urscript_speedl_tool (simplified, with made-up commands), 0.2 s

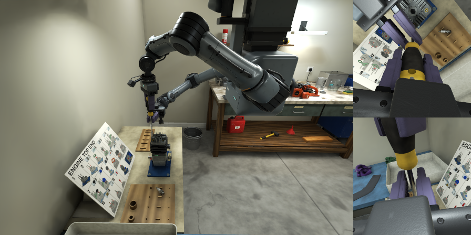R -133 434 810, -19 0 -98, -98 0 19, 17. L -132 356 809, 0 100 0, 51 0 -86, 33. Base. Camera 772, 0 46 89, 100 0 0

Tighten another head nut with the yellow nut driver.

right: speedl(in_tool([-0.002, 0.006, 0.002, 0.00, 0.00, 0.00]), a=5)
right: rq_move(208)
left: speedl(in_tool([-0.005, -0.004, 0.003, 0.00, 0.00, -1.94]), a=5)
left: rq_move(192)
set_base([0.000, 0.000, 0.00])
